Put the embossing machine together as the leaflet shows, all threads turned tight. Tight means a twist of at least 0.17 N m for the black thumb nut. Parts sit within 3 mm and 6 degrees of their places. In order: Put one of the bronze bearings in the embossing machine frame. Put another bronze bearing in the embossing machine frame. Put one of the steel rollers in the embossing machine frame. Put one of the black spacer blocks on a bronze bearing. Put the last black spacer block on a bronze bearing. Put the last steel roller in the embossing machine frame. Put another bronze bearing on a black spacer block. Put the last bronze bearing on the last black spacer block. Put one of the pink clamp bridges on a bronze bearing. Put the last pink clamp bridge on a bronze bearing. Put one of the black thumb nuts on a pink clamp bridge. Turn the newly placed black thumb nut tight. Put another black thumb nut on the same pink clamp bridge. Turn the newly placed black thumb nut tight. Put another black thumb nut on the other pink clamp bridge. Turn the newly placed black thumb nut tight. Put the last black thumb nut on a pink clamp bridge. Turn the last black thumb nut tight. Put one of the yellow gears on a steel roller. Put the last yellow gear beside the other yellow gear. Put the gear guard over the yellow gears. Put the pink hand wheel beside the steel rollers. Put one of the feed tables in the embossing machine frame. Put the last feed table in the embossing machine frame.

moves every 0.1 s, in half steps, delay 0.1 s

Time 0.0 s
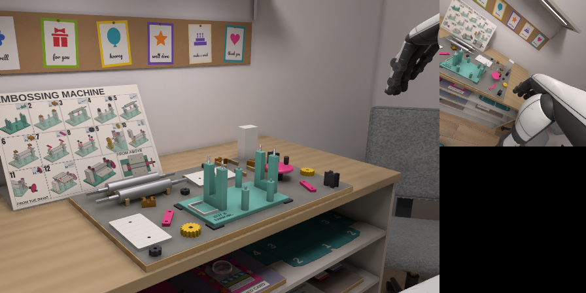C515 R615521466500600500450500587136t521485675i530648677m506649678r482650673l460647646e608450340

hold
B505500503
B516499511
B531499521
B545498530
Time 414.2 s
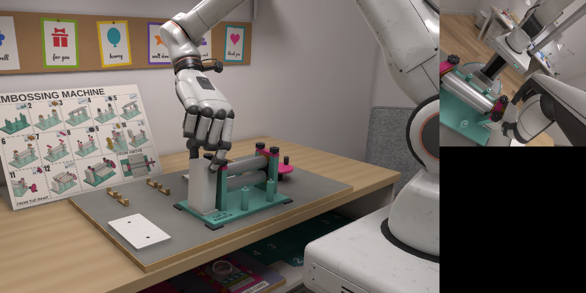C515 R496560462485599494562504422032t521530677i521602678m509564589r485561579l469560572e554453429

R503498500
hold
hold
hold
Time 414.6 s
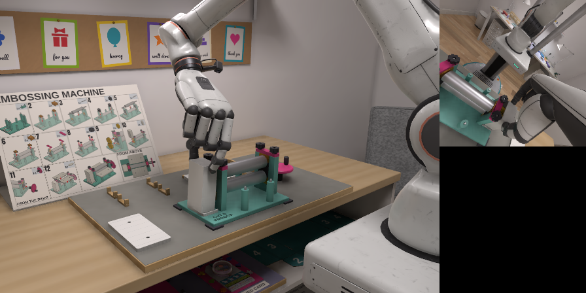C515 R496561462486599493562504422032t521530677i521602678m509564589r485561579l469560572e554453429

hold
hold
R504492499
R504488499
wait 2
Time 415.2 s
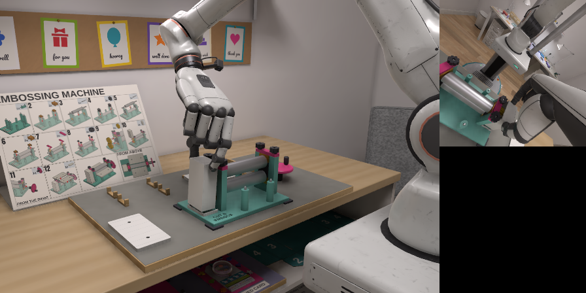C515 R497559462485599494562504422032t521530677i521602678m509564589r485561579l469560572e555453428

hold
hold
R501500504499498496500
R500502508499496493500
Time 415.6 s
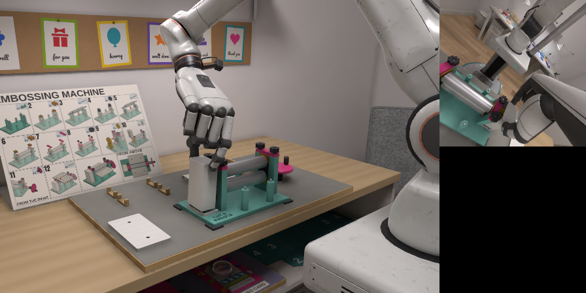C515 R497559462486599493562504422032t521530677i521602678m509564589r485561579l469560572e555453428

R500502506
R501500501499498499500
hold
R503498500
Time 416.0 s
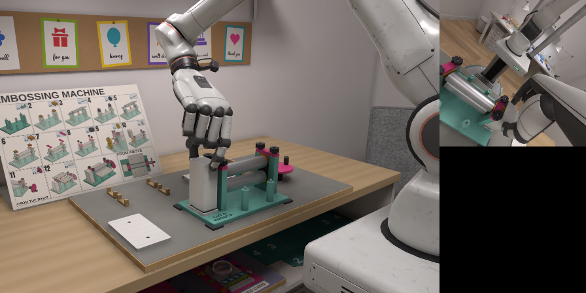C515 R496560463489599492564501423032t521530677i521602678m509564589r485561579l469560572e552455430

hold
R503498500t502514497
R503498503501502499500
hold
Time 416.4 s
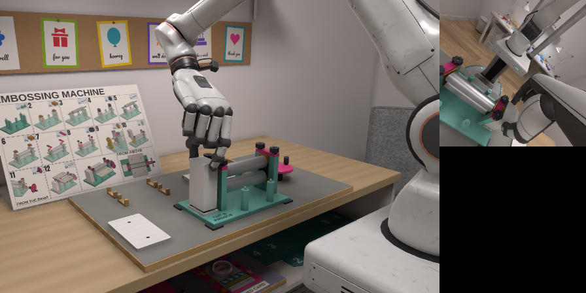C515 R496560463489599492564501423031t521531677i521602678m509564589r485561579l469560572e552455430

hold
R504500499
R504502499
R503502500
R503504500
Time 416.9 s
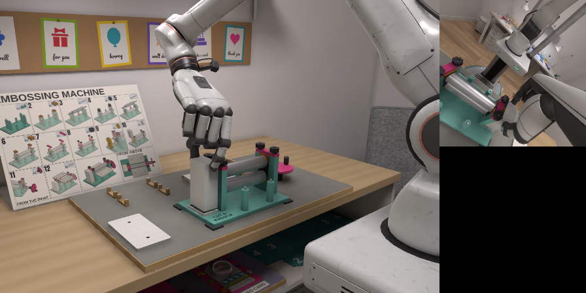C515 R497560463490599493563501423031t522531676i521602678m509564589r485561579l469560572e552455430

R503504500
R503504500
R503506500
R503498500
